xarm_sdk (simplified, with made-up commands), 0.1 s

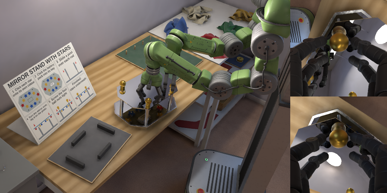R 429 67 149, -1 0 -100, -14 99 0, 38, tips 18 -27 147, 18 27 147, -18 26 147, -18 -26 146. L 492 197 149, 0 1 -100, 100 5 0, 38, tips 18 27 147, 18 -27 146, -18 -27 147, -18 26 146. Base. Camera 263 1407 1172, 16 -76 -64, -96 -27 8
right.set_servo_cartesian([428.6, 66.7, 149.4, -180.0, -0.4, -172.2])
right.set_gripper_position(258)
right.move_thumb(18.2, -27.4, 146.7)
right.move_index(18.4, 26.9, 146.6)
right.move_middle(-18.4, 26.5, 146.6)
right.move_ring(-18.4, -26.3, 146.4)
left.set_servo_cartesian([492.2, 196.7, 148.6, 179.8, -0.5, 93.1])
left.set_gripper_position(253)
left.move_thumb(18.4, 26.7, 147.0)
left.move_index(18.4, -26.9, 146.4)
left.move_middle(-18.4, -26.7, 146.8)
left.move_ring(-18.4, 26.4, 146.4)
base.move(0.0, 0.0, 0.0)

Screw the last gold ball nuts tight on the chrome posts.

right.set_servo_cartesian([425.7, 74.8, 149.6, -180.1, -0.2, -143.7])
right.move_thumb(18.5, -27.6, 146.8)
right.move_index(18.4, 27.3, 146.5)
right.move_middle(-18.4, 26.1, 146.8)
right.move_ring(-18.4, -25.9, 146.6)
left.set_servo_cartesian([499.6, 198.8, 149.1, 179.7, 0.0, 118.1])
left.move_thumb(18.4, 27.1, 146.6)
left.move_index(18.4, -27.5, 146.2)
left.move_middle(-18.4, -26.3, 146.5)
left.move_ring(-18.4, 26.1, 147.0)
base.move(-0.2, 0.1, 0.0)
